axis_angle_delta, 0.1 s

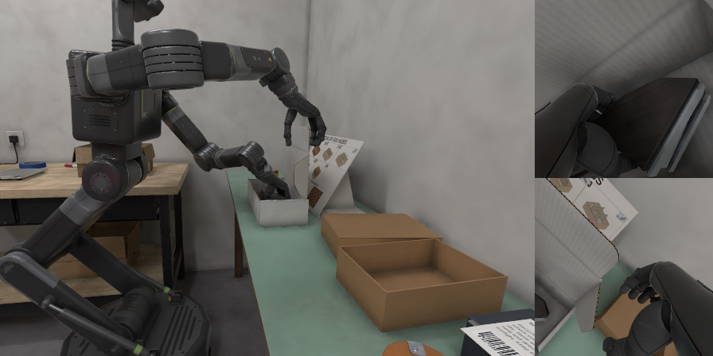R 561 -155 272, 0 1 -100, 95 32 0, 63, tips 15 8 124, 21 86 126, 4 85 125, -12 86 122, -27 88 109. L 511 20 18, -4 10 -99, -92 -38 0, 41, tips 14 -19 124, 21 -75 125, 4 -75 125, -13 -73 122, -28 -87 110. Base. Camera 416 -982 343, 6 98 -21, 100 -5 2

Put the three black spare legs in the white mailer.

right position: 2.9 0.4 1.6; rotation: -0.05 -0.03 -1.00 8.8; gripper: 6.3; thumb: 0.0 0.0 0.0; index: 0.0 0.0 0.0; middle: 0.0 0.0 0.0; ring: 0.0 0.0 0.0
left position: -0.1 0.0 -0.2; rotation: 0.09 0.98 -0.17 0.3; gripper: 2.7; thumb: 0.2 -4.1 -1.5; index: -0.1 2.5 -0.6; middle: 0.0 1.3 -0.4; ring: 0.1 0.5 -0.1
base: 0.0 0.0 0.0
